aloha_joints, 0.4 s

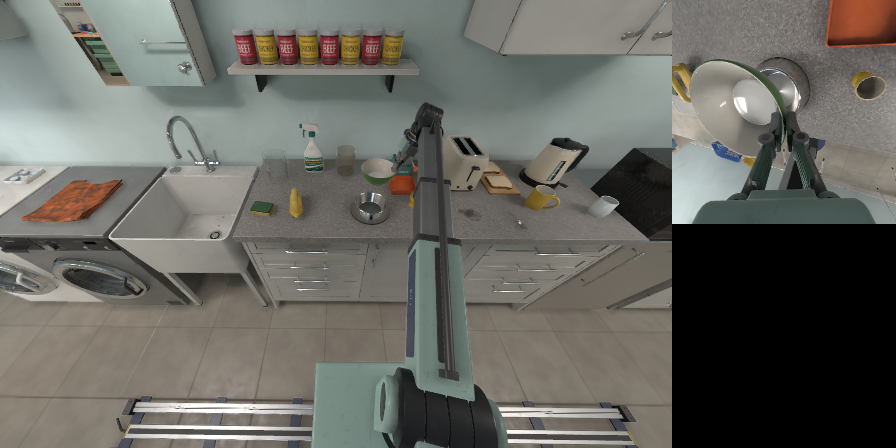R joints 11 102 158 204 19 -105 -6, 842 -75 215, 0 32 -95, 0 -95 -32, 5. Torso joints 683. Base. Head 0 48. Camera 34 171 761, 67 1 -74, 1 -100 0
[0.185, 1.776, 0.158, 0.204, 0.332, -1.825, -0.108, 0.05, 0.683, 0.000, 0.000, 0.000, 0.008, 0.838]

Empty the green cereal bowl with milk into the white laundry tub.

[0.184, 1.777, 0.158, 0.204, 0.337, -1.825, -0.106, 0.00, 0.683, 0.000, 0.002, 0.000, 0.008, 0.838]
